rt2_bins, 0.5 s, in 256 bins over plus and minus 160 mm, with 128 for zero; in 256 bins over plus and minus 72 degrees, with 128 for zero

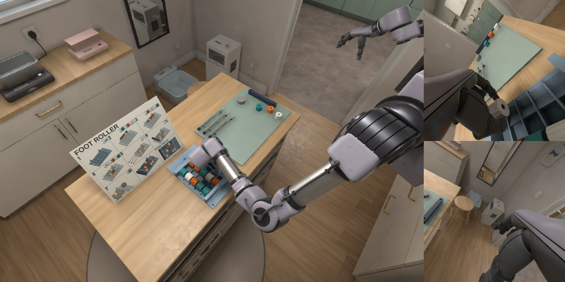R 487 -386 1201, 0 0 -100, 100 0 0, 96, tips 15 -12 123, 26 105 124, 5 106 125, -16 106 122, -40 102 103. L 472 406 917, 31 10 -95, -44 90 -5, 19, tips 16 -22 124, 22 -68 125, 5 -44 67, -12 -42 59, -28 -39 53. Base. Camera -32 679 1837, 50 -29 -81, -50 -86 0

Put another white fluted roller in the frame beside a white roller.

0 128 128 128 128 128 128 0 128 128 128 128 128 128 128 128 128 128 128 128 128 128 128 126 128 112 134 113 124 245 128 128 128 128 128 128 128 128 128 128 128 128 128 128 128 128 128 128
